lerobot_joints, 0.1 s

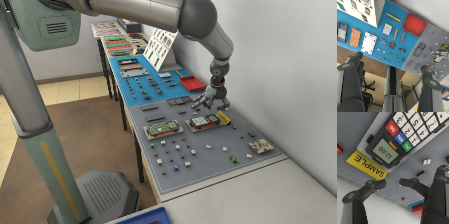R joints 74 58 -103 80 -49 -2 -8, 571 -405 39, 19 11 -98, -50 87 1, 26, tips 0 -23 129, 23 99 133, 0 21 131, -23 101 131. L joints 130 4 -125 74 -72 47 -115, 595 52 429, 0 0 -100, 0 -100 0, 126, tips 0 76 145, 23 -74 147, 0 -74 147, -23 -74 147. Torso joints 882. Base. Camera -113 -866 557, 54 63 -56, 76 -65 0
{"right_j1.pos": 73.6, "right_j2.pos": 57.6, "right_j3.pos": -103.0, "right_j4.pos": 79.5, "right_j5.pos": -49.4, "right_j6.pos": -1.9, "right_j7.pos": -8.4, "right_grip.pos": 20, "right_thumb_x.pos": 0.0, "right_thumb_y.pos": -22.7, "right_thumb_z.pos": 128.8, "right_index_x.pos": 23.0, "right_index_y.pos": 98.6, "right_index_z.pos": 132.7, "right_middle_x.pos": 0.0, "right_middle_y.pos": 20.9, "right_middle_z.pos": 130.7, "right_ring_x.pos": -23.0, "right_ring_y.pos": 100.7, "right_ring_z.pos": 130.9, "left_j1.pos": 130.1, "left_j2.pos": 4.1, "left_j3.pos": -125.3, "left_j4.pos": 74.2, "left_j5.pos": -71.7, "left_j6.pos": 46.5, "left_j7.pos": -115.0, "left_grip.pos": 100, "left_thumb_x.pos": 0.0, "left_thumb_y.pos": 75.7, "left_thumb_z.pos": 144.9, "left_index_x.pos": 23.0, "left_index_y.pos": -74.0, "left_index_z.pos": 146.6, "left_middle_x.pos": 0.0, "left_middle_y.pos": -74.0, "left_middle_z.pos": 146.6, "left_ring_x.pos": -23.0, "left_ring_y.pos": -74.0, "left_ring_z.pos": 146.6, "t1.pos": 881.8, "forward.pos": 0.0, "left.pos": 0.0, "turn_left.pos": 0.0}

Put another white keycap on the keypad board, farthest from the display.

{"right_j1.pos": 71.6, "right_j2.pos": 49.8, "right_j3.pos": -97.9, "right_j4.pos": 67.7, "right_j5.pos": -52.6, "right_j6.pos": -5.2, "right_j7.pos": 11.9, "right_grip.pos": 21, "right_thumb_x.pos": 0.0, "right_thumb_y.pos": -23.3, "right_thumb_z.pos": 128.8, "right_index_x.pos": 23.0, "right_index_y.pos": 102.7, "right_index_z.pos": 128.6, "right_middle_x.pos": 0.0, "right_middle_y.pos": 21.0, "right_middle_z.pos": 130.6, "right_ring_x.pos": -23.0, "right_ring_y.pos": 102.9, "right_ring_z.pos": 128.8, "left_j1.pos": 130.0, "left_j2.pos": 4.1, "left_j3.pos": -125.3, "left_j4.pos": 74.2, "left_j5.pos": -71.7, "left_j6.pos": 46.6, "left_j7.pos": -115.0, "left_grip.pos": 100, "left_thumb_x.pos": 0.0, "left_thumb_y.pos": 75.7, "left_thumb_z.pos": 144.9, "left_index_x.pos": 23.0, "left_index_y.pos": -74.0, "left_index_z.pos": 146.6, "left_middle_x.pos": 0.0, "left_middle_y.pos": -74.0, "left_middle_z.pos": 146.6, "left_ring_x.pos": -23.0, "left_ring_y.pos": -74.0, "left_ring_z.pos": 146.6, "t1.pos": 881.8, "forward.pos": 0.0, "left.pos": 0.0, "turn_left.pos": 0.0}
